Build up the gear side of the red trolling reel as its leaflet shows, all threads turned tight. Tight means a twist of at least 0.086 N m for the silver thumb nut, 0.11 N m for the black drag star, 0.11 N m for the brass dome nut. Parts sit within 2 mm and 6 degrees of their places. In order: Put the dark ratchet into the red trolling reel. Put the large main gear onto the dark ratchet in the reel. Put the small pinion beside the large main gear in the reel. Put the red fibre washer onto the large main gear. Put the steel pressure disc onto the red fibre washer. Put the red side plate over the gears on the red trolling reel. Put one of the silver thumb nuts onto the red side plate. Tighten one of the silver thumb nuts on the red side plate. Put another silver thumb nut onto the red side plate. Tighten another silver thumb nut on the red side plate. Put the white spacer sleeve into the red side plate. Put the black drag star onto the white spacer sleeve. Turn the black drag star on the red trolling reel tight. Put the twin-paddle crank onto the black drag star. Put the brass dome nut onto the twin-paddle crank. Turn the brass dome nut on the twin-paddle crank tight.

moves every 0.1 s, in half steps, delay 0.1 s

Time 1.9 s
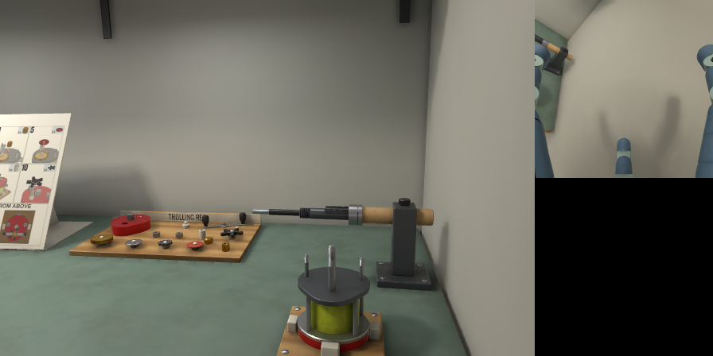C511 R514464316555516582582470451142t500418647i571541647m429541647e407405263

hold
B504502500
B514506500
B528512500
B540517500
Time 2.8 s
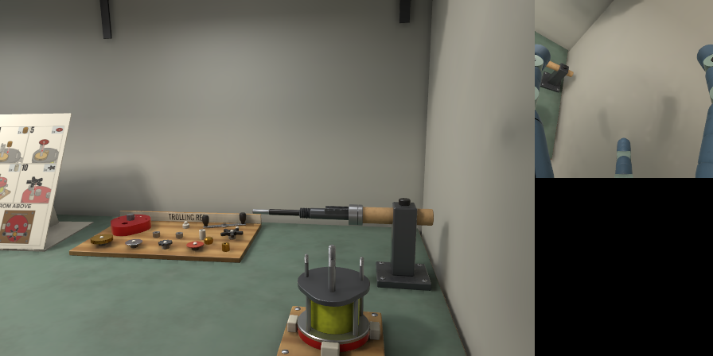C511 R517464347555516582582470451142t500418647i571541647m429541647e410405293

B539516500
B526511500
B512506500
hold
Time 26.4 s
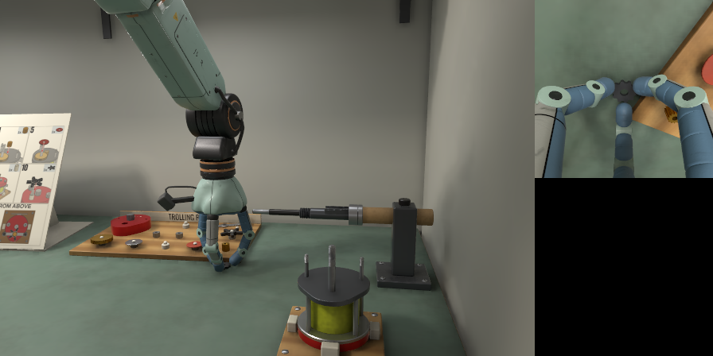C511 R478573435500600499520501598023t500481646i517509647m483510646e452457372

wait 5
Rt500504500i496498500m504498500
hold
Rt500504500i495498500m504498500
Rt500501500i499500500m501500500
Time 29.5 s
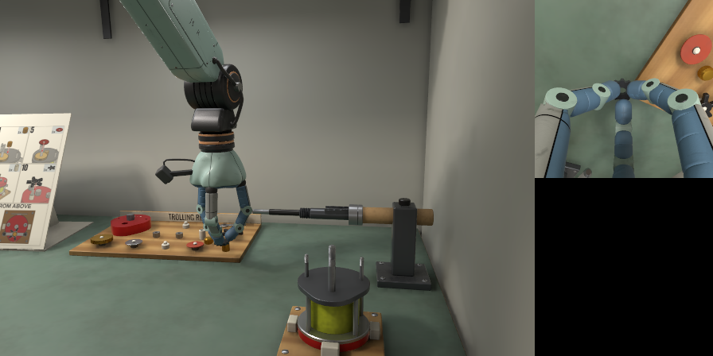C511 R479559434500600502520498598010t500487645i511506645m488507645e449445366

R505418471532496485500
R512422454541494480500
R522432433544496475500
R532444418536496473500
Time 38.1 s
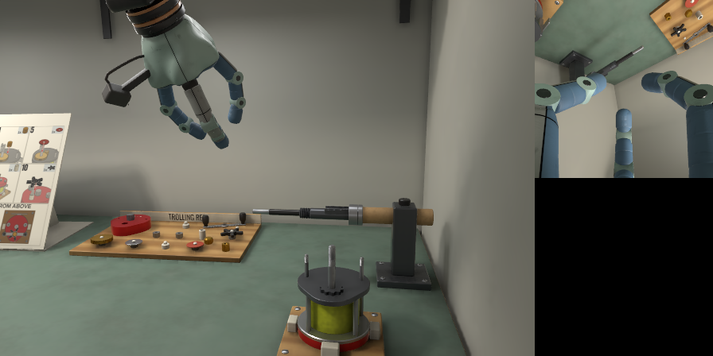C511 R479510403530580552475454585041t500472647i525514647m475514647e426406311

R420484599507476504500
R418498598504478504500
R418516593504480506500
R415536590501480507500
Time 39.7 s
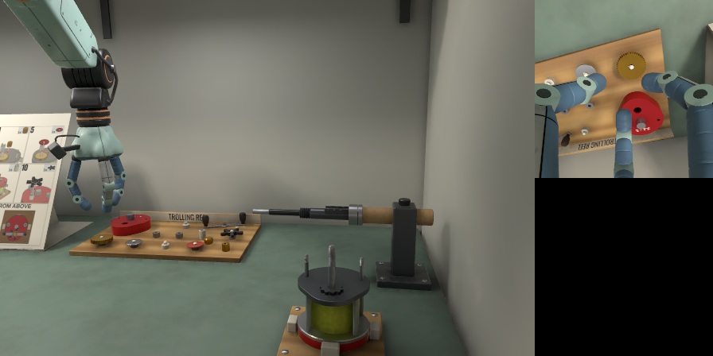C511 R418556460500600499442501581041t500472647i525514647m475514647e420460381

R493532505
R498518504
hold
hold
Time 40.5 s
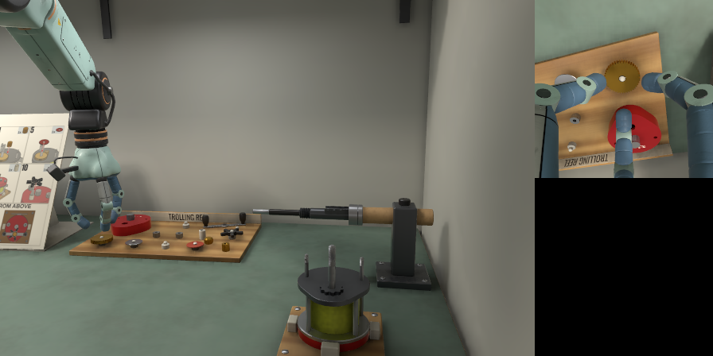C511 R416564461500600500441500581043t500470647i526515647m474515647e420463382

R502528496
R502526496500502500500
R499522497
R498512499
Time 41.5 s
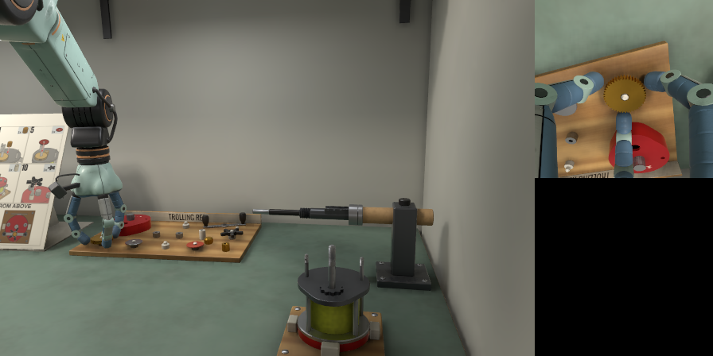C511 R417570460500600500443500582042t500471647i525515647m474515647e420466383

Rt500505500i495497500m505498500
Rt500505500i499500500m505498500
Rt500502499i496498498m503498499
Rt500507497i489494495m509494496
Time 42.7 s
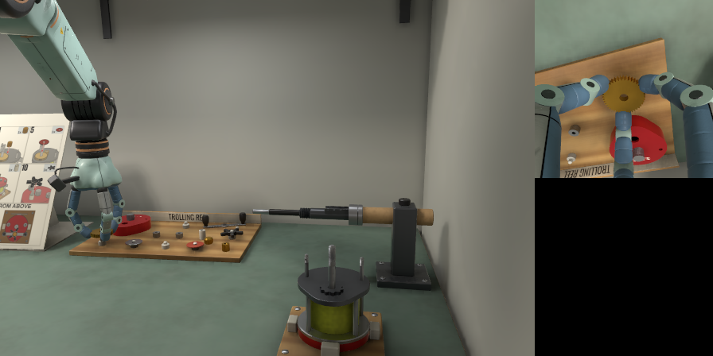C511 R417566460500600500443500582034t500475647i522512647m478512646e420463382

R500476500t500512495i485491493m514492494
R500480500t500513494i483490492m516491492
R500488500
Rt500512495
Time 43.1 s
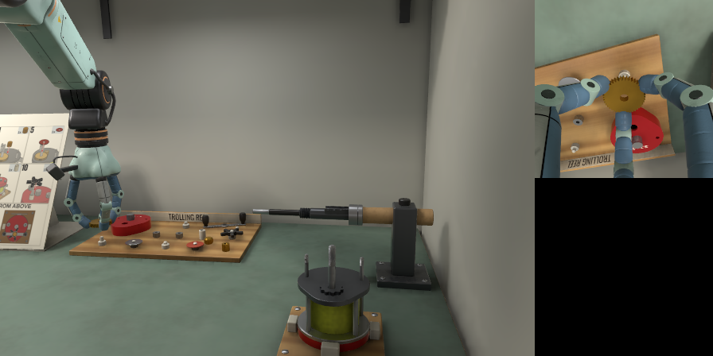C511 R417562460500600500443500582033t500476646i521512646m478512646e420461381

Rm516491493
hold
R502496501
R504482497
R509464491
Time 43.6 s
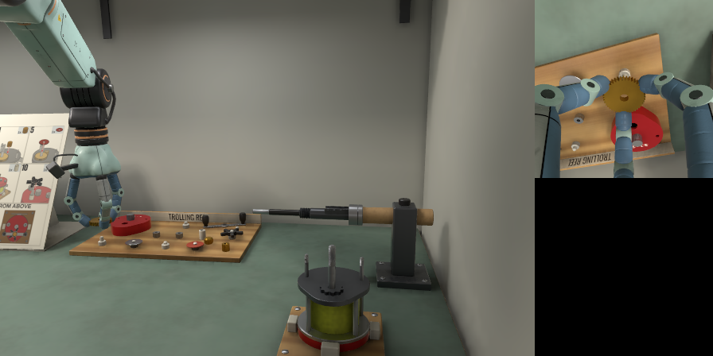C511 R417560460500600500443500582033t500476646i521512646m478512646e420460381

R517444479506502501500
R527428469514504503500
R540414455529504505500
R551408443541502507500
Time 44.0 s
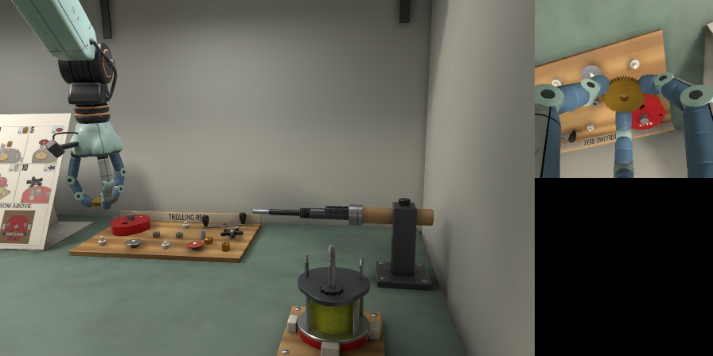C511 R423545454498599512444489582033t500476646i521512646m478512646e424441369

R554410435548500502500
R555416434548500493500
R557420430545500486500
R562428428539500484500
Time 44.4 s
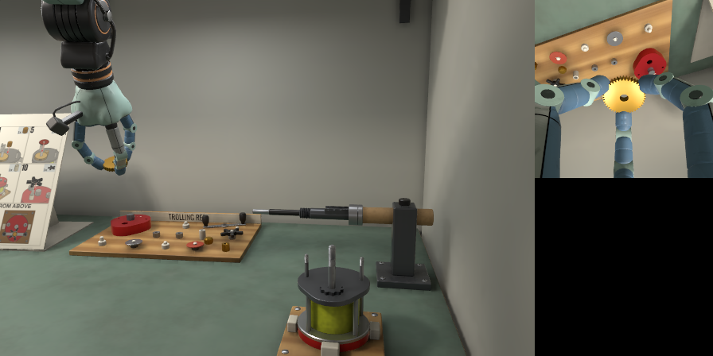C511 R435526441501588547443462573033t500476646i521512646m478512646e429417342

R570436427526500484500
R576442424511502483500t500510496i486492493m513492494
R581456422500502482500t500512495i484491492m515491493
R588472421495504482500i483490492m516491493
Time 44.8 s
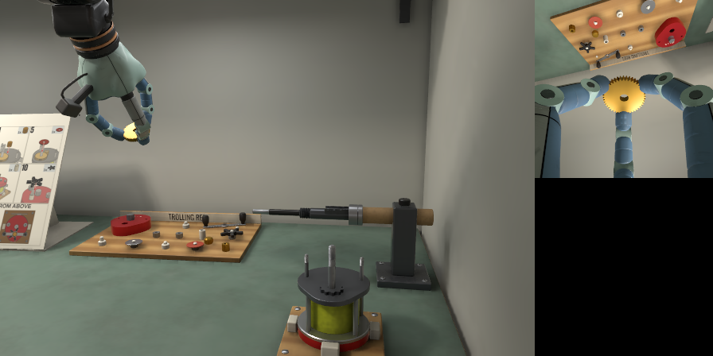C511 R451513424512581558438461568033t500476646i521512646m478512646e428409321

R593488421491506482500i484490492
R593502421488506483500
R596512420487508485500
R596518423484510488500
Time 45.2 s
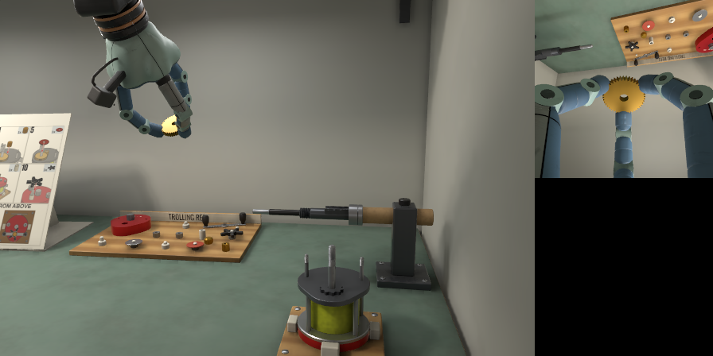C511 R471512407524582552437472573033t500476646i521512646m478512646e427406312

R596524425472510497500
R596528425462510505500
R596530429454512515500
R593532430452514521500
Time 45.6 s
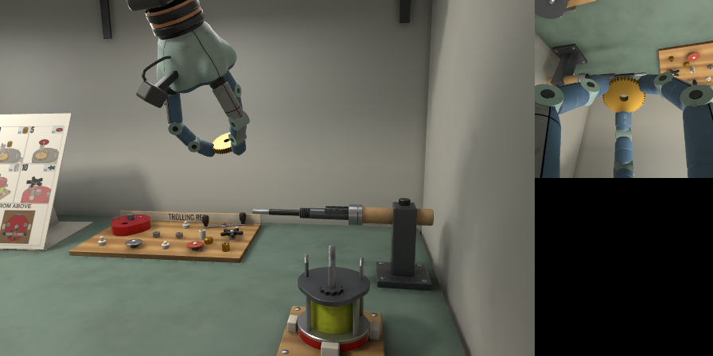C511 R491518390524593529443489581033t500476646i521512646m478512646e432408317

R593538430457516528500
R590544431464518531500
R580550437475516528500
R564552447486514520500
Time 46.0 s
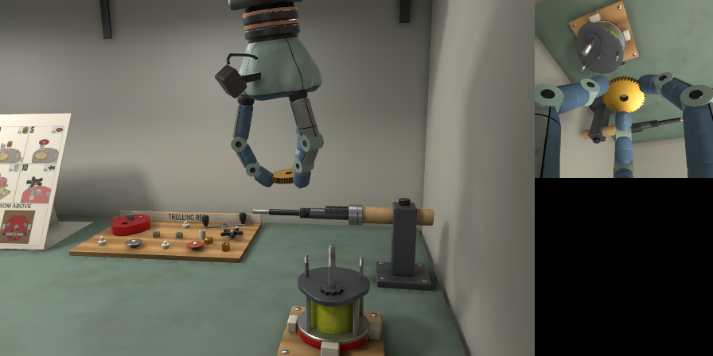C511 R510527375504600503454500589033t500476646i521512646m478512646e449416328

R545552460493512510500
R529548474496508503500
R514536489
R506524496498502499500
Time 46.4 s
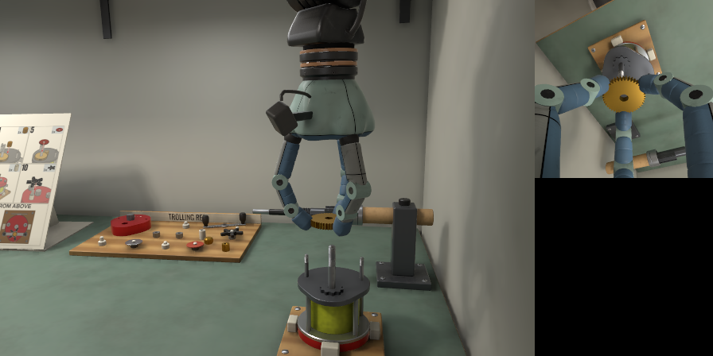C511 R516537368499600499459501591033t500476646i521512646m478512646e458421331

R501512498
hold
hold
R500500500
R500502500503500499500
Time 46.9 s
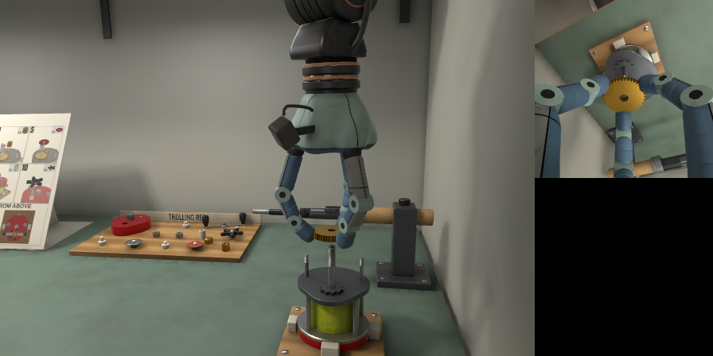C511 R517539368500600498460501592033t500476646i521512646m478512646e459422331

R500506500
R500508500502500501500
R500510500
R500510500
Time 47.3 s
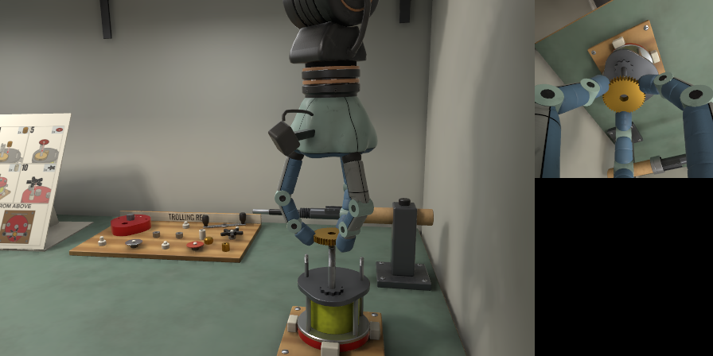C511 R517540368500600500460500592033t500476646i521512646m478512646e459422331

R498510499
R498512499
R500512500
R500512500
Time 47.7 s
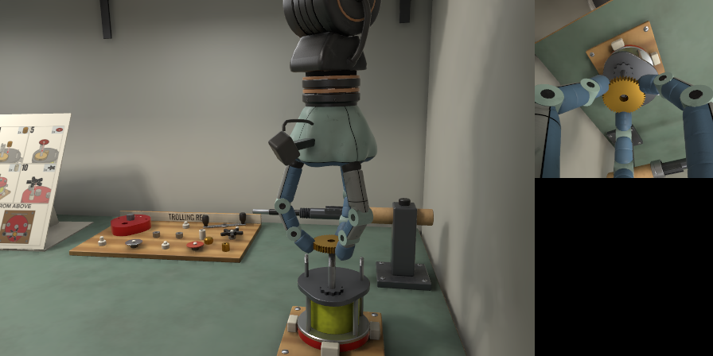C511 R516542368499600500460500592033t500475646i521512646m478512646e460423332

R500510500
R500510500
R500510500
R500510500
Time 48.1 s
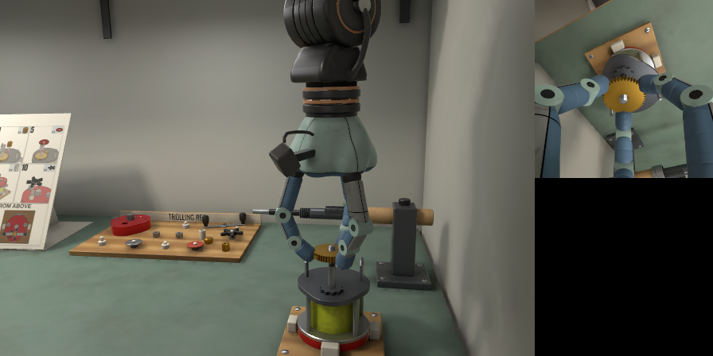C511 R516545368499600500460500592033t500476646i521512646m478512646e461424333

R500510500
R500510500
R500512500
R500512500
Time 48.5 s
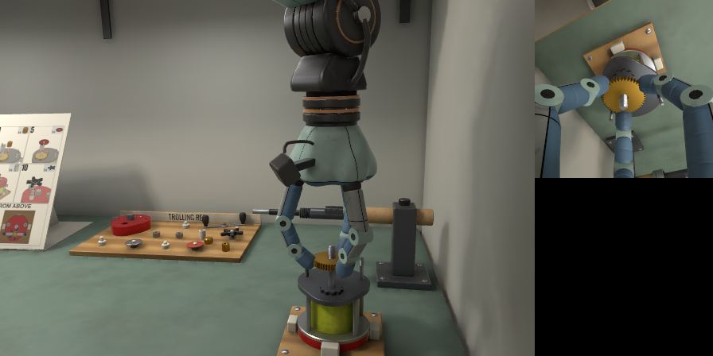C511 R516547368499600500460500592033t500476646i521512646m478512646e463425334

R500510500
R499510502
R499510502
R500510500
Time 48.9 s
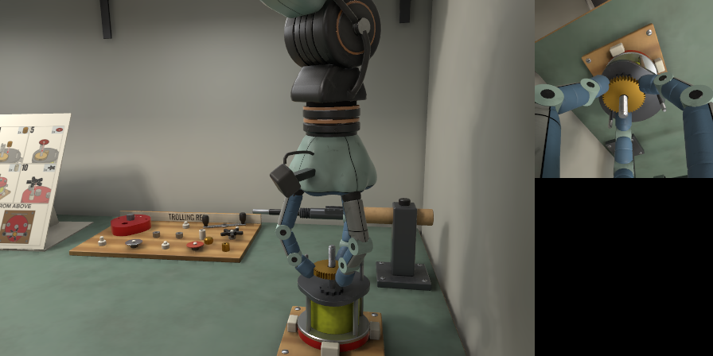C511 R516550368499600500460500592033t500475646i521512646m478512646e464426334

R500512500
R500512500
R500510500
R500510500
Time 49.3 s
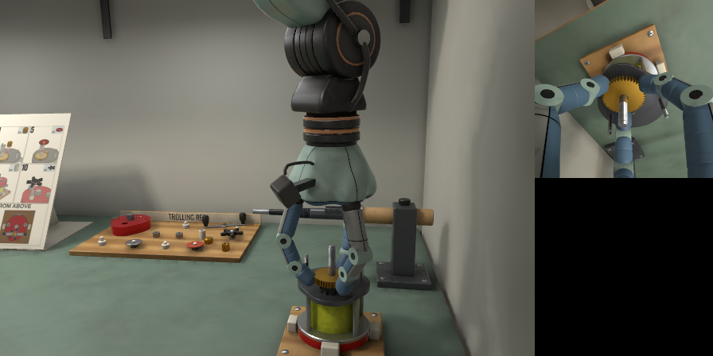C511 R516552368499600500460500592033t500475646i521512646m478512646e465427335

R500510500t500511496i486493494m513492494
Rt500509497i489494496m511493495
R500500500i488494496
Rt500510496i487493495m513493494
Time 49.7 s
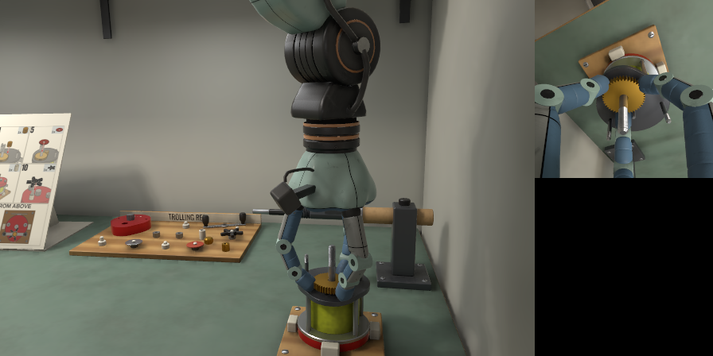C511 R516553368499600500460500592034t500475646i521512646m477512646e465428335

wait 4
Rt500507497i491495496m509495496
Rt500502499i497498499m503498499
Rt500499500i501501500m499501500
Rt500497500i503502500m497502500
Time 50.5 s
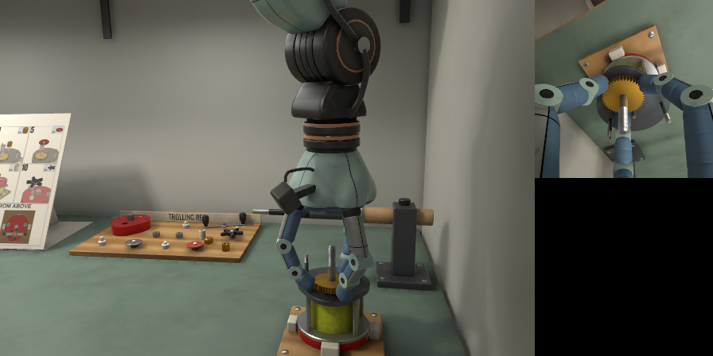C511 R516553368499600500460500592036t500474646i522512646m476512646e465428335

Rt500495500i506503500m496503500
Rt500494500i507504500m496503500
Rt500496500i507504500
hold
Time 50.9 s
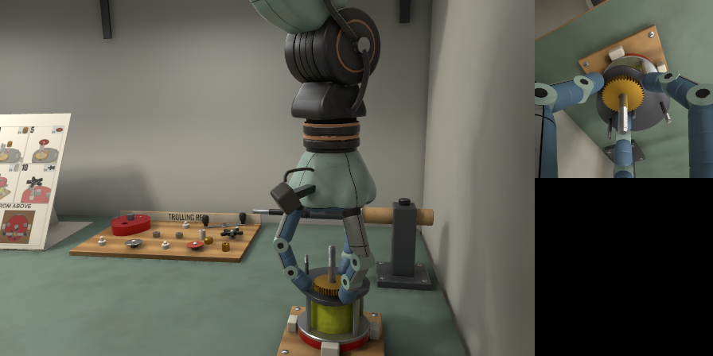C511 R516553368499600500460500592048t500468646i528516646m472515646e465428335

Ri503502501m500501500
hold
R500494500
R500480500
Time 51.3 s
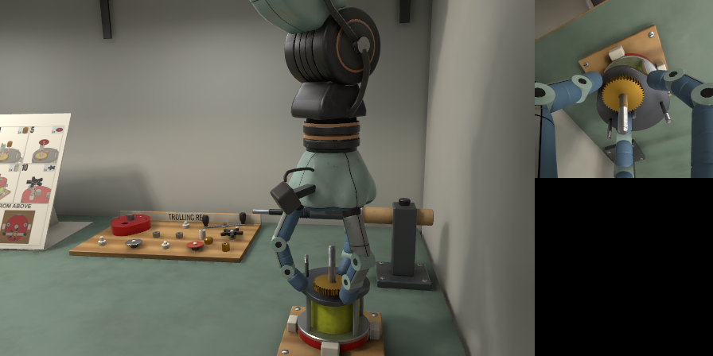C511 R516553368499600500460500592050t500468646i530517647m472516646e465428335

R499462502i498499500
R496440509500498500500
R493424519502496496500
R482416540508494484500
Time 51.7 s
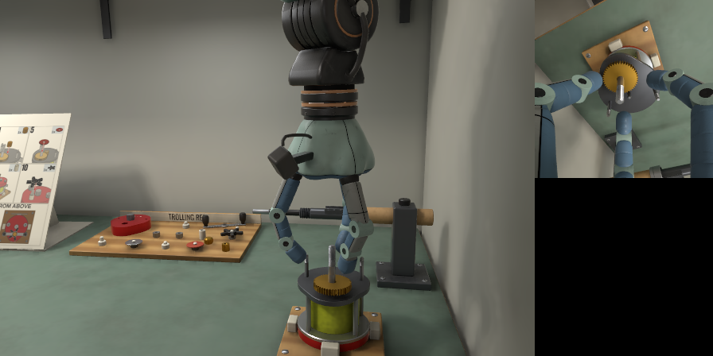C511 R516541370501600501459500591049t500468646i529517647m472516646e459422332

R472420560514492471500
R466440573524492465500
R463462578535494466500
R458478580539494470500
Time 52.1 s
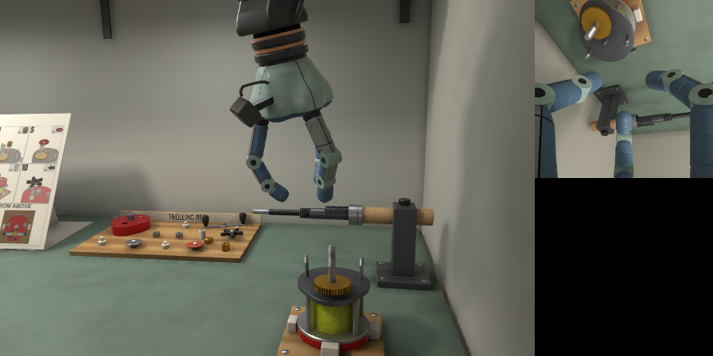C511 R510527386524595519453495588049t500468646i528516647m472516646e444414327

R451486585540494478500
R443492592537496489500
R437496596530500499500
R434504597521500508500
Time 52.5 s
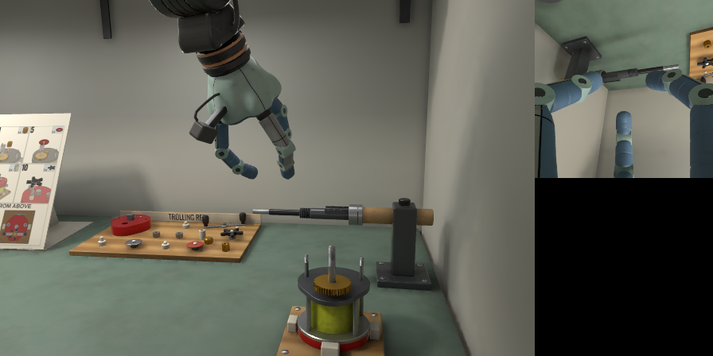C511 R498524406533584543450477584049t500468646i528516647m472516646e439413327

R430512599513500515500
R434524601498502521500
R444534599485504526500
R459546591471506530500
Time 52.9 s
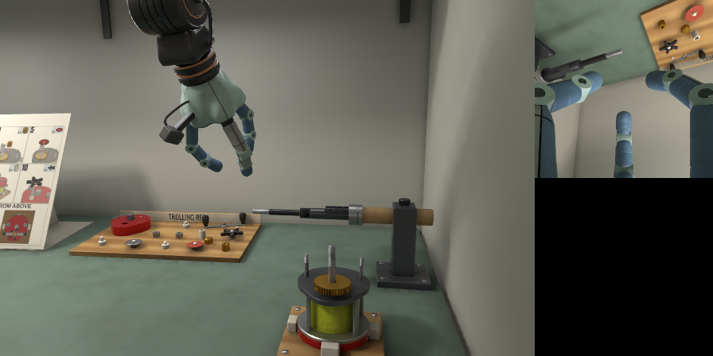C511 R484529427522588541456471585049t500468646i528516647m472516646e441419340

R473556581462506530500
R486568573458506526500
R493576564458506522500
R497580552468506515500
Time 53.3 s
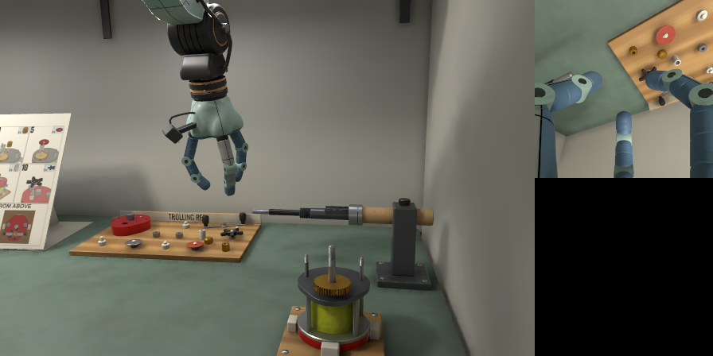C511 R480544443504599511465491593049t500468646i528516647m472516646e447441364

R498580539478504509500
R501570525488502505500
R502554514497500501500
R501538507
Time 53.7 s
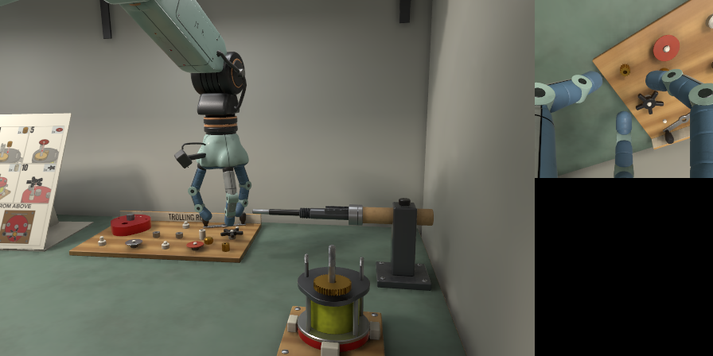C511 R479559448500600499467501594049t500468646i528516647m472516646e450460374

R499522502
R500510500
hold
hold
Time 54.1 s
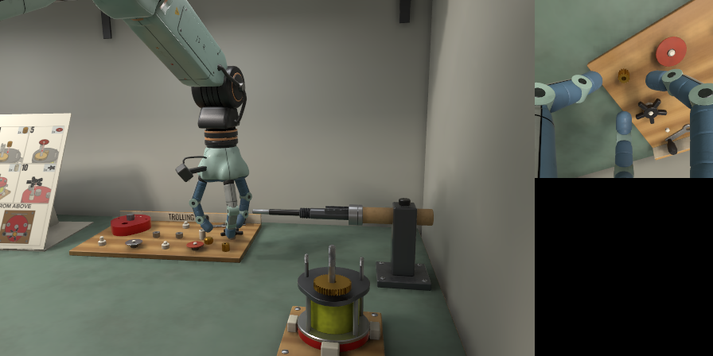C511 R479562448500600500466500594049t500468646i528516647m472516646e451462375

Rt500501500i498499500
R500500500t500511500i489494500m510494500
R500502500i489494500
R500504500t500512500i489494500m510494500
R500506500t500502499i496497498m503498499
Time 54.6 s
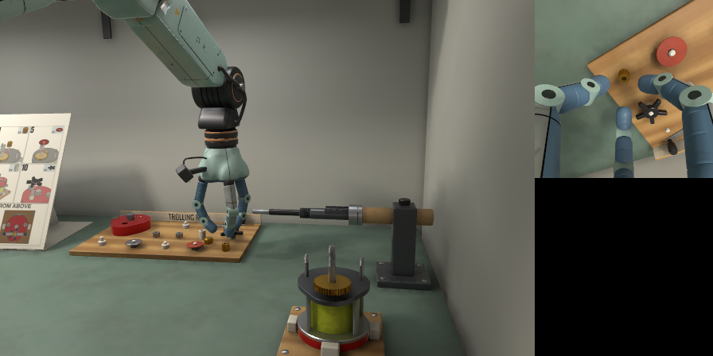C511 R479563448500600500466500594027t500478646i518511647m481511647e451462375

R500506500t500506498i491495496m508495497
R500506500t500502500i497498499m502499499
R498506499t500506498i492496497m507496497
R498506499500502500500t500509497i489494495m511494495
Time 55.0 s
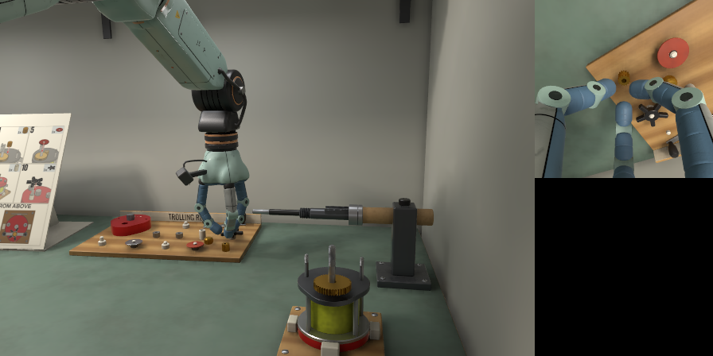C511 R479564448500600500466500594015t500483645i512507645m486508645e451462375

R498508499t500500501i501500500m500500501
R500508500t500502499i498498499m503498499
R500508500t500495503i508505505m493504504
R500508500
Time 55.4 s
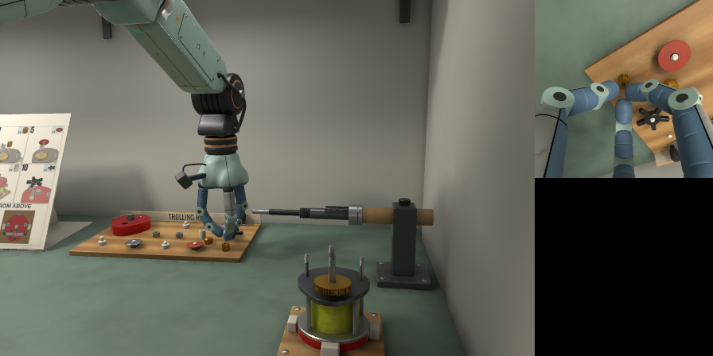C511 R479566448500600500467500594008t500486645i509505644m490506644e451463376

R498508499
R498508499499502502500
R500508500
R502506501i501500500
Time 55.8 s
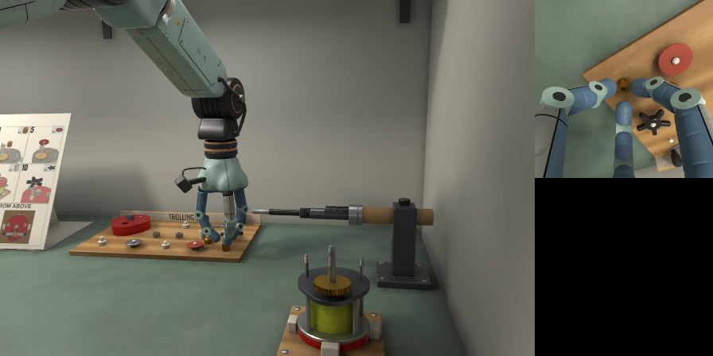C511 R479568448499600500468500595018t500483647i514509647m485509646e451465376

R500506500
R500506500
R500506500
R500506500
